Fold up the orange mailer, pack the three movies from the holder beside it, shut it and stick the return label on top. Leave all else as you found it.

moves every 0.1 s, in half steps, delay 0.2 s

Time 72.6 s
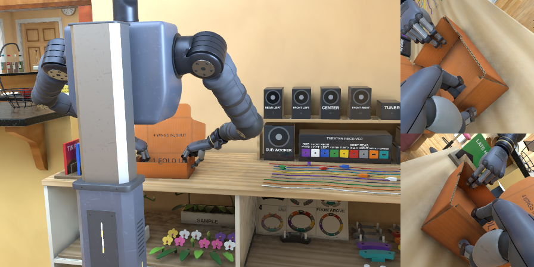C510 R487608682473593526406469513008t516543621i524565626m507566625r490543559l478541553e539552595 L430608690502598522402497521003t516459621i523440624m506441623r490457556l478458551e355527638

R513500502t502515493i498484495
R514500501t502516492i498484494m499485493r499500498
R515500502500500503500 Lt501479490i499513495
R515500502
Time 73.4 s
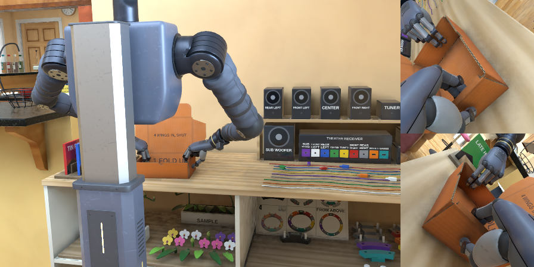C510 R488608681472592526406468512004t516546619i524564625m506566625r490543556l478542551e539552595 L430608690502598521402497521003t516458621i523439624m506440624r490457556l478458551e355527638

R497508511498502486500t502512494 L502518511496492493500
R485516519493504471500 L507522523495484483500
R481520514493504468500t502513494m499486494e493476528 L506526519496486487500t502480490m499512495
R483526508493504471500t502511495i498490497m499490496r500500501 L505530512499494496500t502484493i498509497m500509496
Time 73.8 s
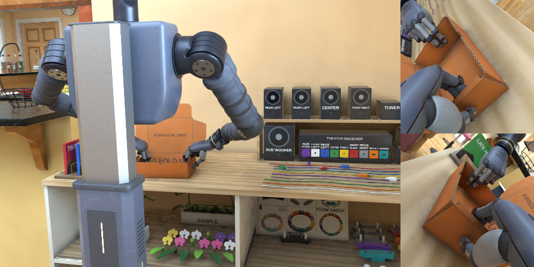C510 R488608682475594526405472513003t516546619i524563625m506565625r490543555l478542550e539551596 L430608690504598521402500519003t516458621i524440624m506440623r490457556l478458551e355528638

R486530505494502481500t500504498i499497499m500497499r500500501 L505532509t501494498i499502499m500503499
R486532505t500500499i500501500m500501500r499501502 L505534509t501500500i500498500m500499500
R488534505t500500499i500502500m500502500r499501503 L504532507t501500500i501496501m500497501
R488534505t500501500 L501530507t500499500m500496501
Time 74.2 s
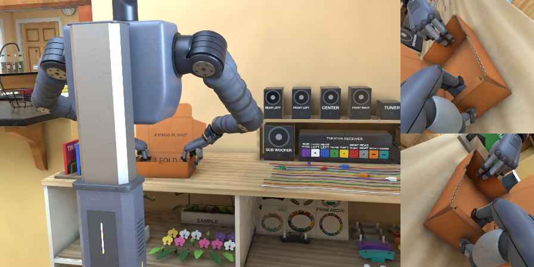C510 R488608683493597524402488518004t517544620i523563625m506564624r491541551l478542550e539547599 L431609692508597521401506513004t516461621i523442623m506442623r490457556l478458551e356531637

R489536502 L500532506t500498499
R489538502i500499500m500499500 L500534506t500497499i500501500m500499500
R489542502t500503499i500498500m500498500r500502504 L498536504
R489544502 L498538504t500495498m500501500
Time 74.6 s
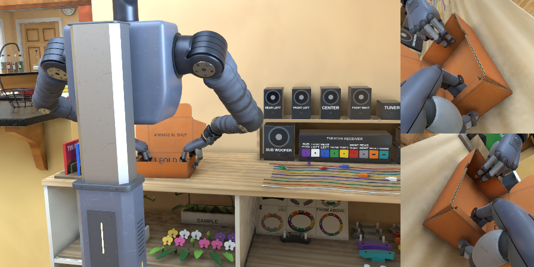C510 R487609684494596526402489518008t516542620i523565625m506566624r490541551l478542550e539547599 L432609692509597522401506513012t516465623i524438624m506438624r490457554l478458550e356531637

Rt500504498m500498500r499502505 L498538504t500493498r500501503
R491538502489498494500t500503498i500501500m501500500 L498532504t500499498i500496500m500496500r500500505l500501501
R489510502488500487500t500504498m500501500r499502506 L500504503493498507500t500503500i500494501m500494501r500503507l500500503
R486478502486502481500 L503470503494498511500t499506501i500493501m500494501r500502511l501501503
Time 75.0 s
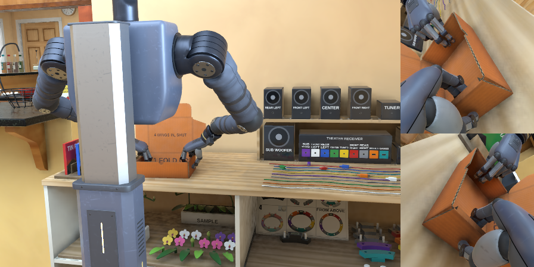C510 R487609684493596527402488517007t516541620i523563625m506564624r491542551l478542550e539548599 L432610692509597523401506513012t516466622i524440624m506439624r490457553l477458550e356532636

R486452505483502483500i500499500r499502506 L505444506490498509500t499507502r500501509l501502506
R496434504482502492500m500499500r500500501 L504430502485498508500t499506502m500498501r500500507l501501503e503452524
R499436499480500496500r500499498 L504436499483500508500t500504501i500499500r500500503
R503442500480502499500t500504499 L503446500483498508500i500499500l500500502
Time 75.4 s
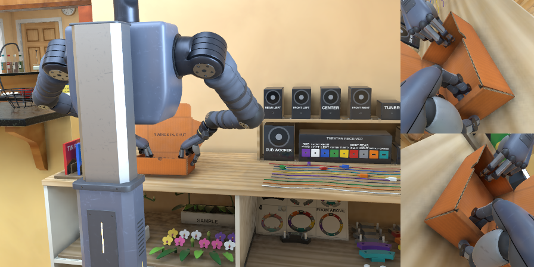C510 R486604685503598519402500519008t516542620i524565625m506565625r490544557l478542551e540544603 L431604694502598519401500512025t515473623i524433625m506433625r490459563l478459554e355526638

R518450508483516505500 L499462501484486506500t501500500
R538456509487534506500i500498499 L490472498490472504500t500499500
R556458506490550507500i500497499m500498499e552482477 L484476491491460502500
R565458504492560509500 L484474485494452503500l501500501
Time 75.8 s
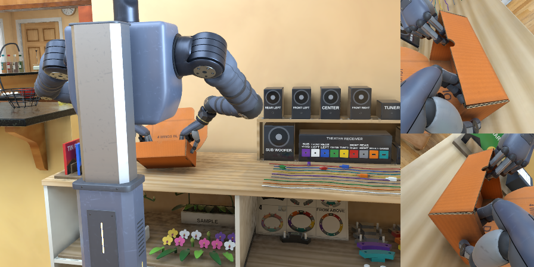C510 R487592684504600505403502524007t516543620i524565625m506565625r490543555l478542550e540537607 L432592693497600507400496507029t515476624i524432625m506432625r490459566l478460557e356519642

R579460507492566509500t501500500m499492497 L475480487494444505500
R586464512493572507500t500498500i498492498m498485495 L465486491494438505500i499508499m499514497
R587464516493572507500t500497501i497487498m497477494 L452492492495434507500i498515498m498524495l500501501
R585460523492572509500i496484497m495471492 L440498492495432510500i496525498m495533495
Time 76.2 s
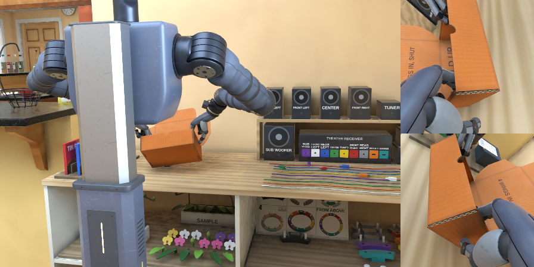C510 R497582685496600498420498560016t516546619i526572626m509581628r490543555l478542550e551534602 L431586690495600499404495474044t515475624i525419626m508412628r490459566l479460559e350513640

R574456538494574514500i496481496m493465490 L429502496494432514500i493535497m492544495e465482475
R568454555495578518500i495480495m491461487 L418508501493430517500i491543497m489553494e467488475
R503506495500492497500i494482495m490459485 L501506501500508500500t500517500i490530499m486548494e500502500
R515522478505470490500i494485496m489457484 L503520500501530499500i488533499m483552493
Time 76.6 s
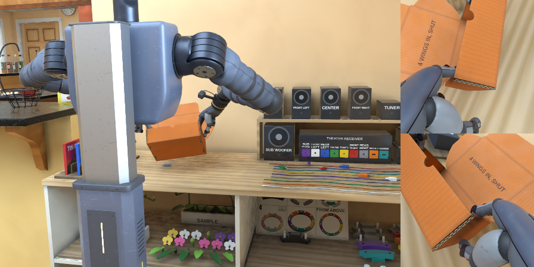C510 R500575688486599494452499588020t516543620i527570626m515586628r490543555l478542550e555533599 L432579687499600495422496438064t515475624i532402624m519390625r490459566l478461560e345509638

Rt502502499m492462482 Li491523496m488542490
Rt503505498i498493498m496465481 Li495513497
Rt506507497i498496498 Li496511498m495532491
Rt506508497i499497498 Li497509499m495531491
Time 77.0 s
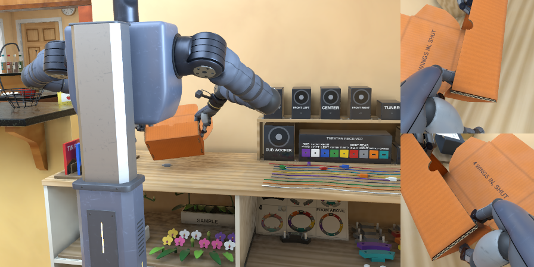C510 R497575687486599492445499583012t512538621i522557623m507573627r490543555l478542550e554533600 L436578687502600496417499444058t515490624i524422625m509412626r490459566l478461560e346509639

Rt506509497i499498499 Li498508499
Rt507509497i500498499 Li498506500
Rt507510497i500499500 Li499505500
R535502503i500499500 Li499503500
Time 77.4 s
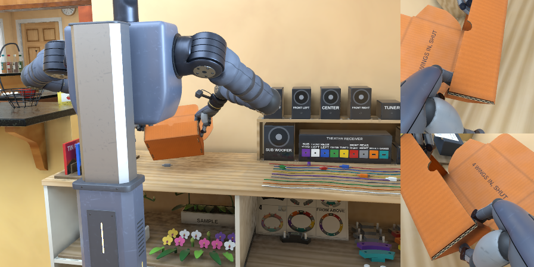C510 R496575687485599493446498584012t513538621i522559623m508573627r490543555l478542550e554533600 L436578686502600496418499443060t515492624i520422625m506412625r490459566l478461560e346509639

Rt508511496i500501500 L468512507t500497500i502505499m498521495
R530512500509510495500t508512496i500501500m497465481 L464520502507492507500t500488500i503500500m500506499
R526524493517510495500t508512495i500501500 L460530498517492507500t500487500i503500500m501502500
R518534484526512496500t509513495i500501500 L458538489525492507500t500488500i502500500m499501500
